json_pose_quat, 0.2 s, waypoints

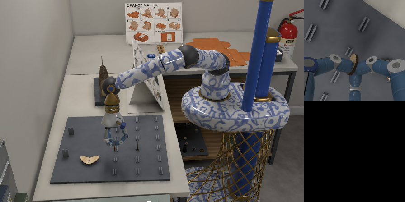R 569 355 95, 1 27 -96, 100 -4 0, 1, tips 0 -10 132, 4 6 132, -7 6 131. Base. Camera 518 1509 1030, -8 -84 -53, -100 9 1
{"arm": {"position": [0.569, 0.355, 0.095], "rotation": [0.096, -0.716, -0.684, -0.097], "gripper": 0.001, "thumb": [0.000, -0.010, 0.132], "index": [0.004, 0.006, 0.132], "middle": [-0.007, 0.006, 0.131]}, "base": [0.000, 0.000, 0.000]}

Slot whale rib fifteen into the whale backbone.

{"arm": {"position": [0.569, 0.356, 0.095], "rotation": [0.097, -0.716, -0.684, -0.096], "gripper": 0.015, "thumb": [0.000, 0.010, 0.115], "index": [-0.018, -0.010, 0.105], "middle": [0.016, -0.009, 0.106]}}
